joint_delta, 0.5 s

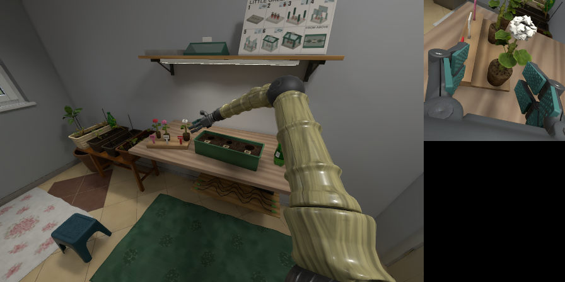R joints 124 34 16 69 -141 45 -103, 1006 -354 139, 52 70 -49, 80 -60 -1, 78. Torso joints 527. Base. Head -28 31. Camera 130 -42 579, 76 -40 -52, -47 -88 0

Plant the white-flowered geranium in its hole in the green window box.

R393449485304506680494500 B500500500 E501500
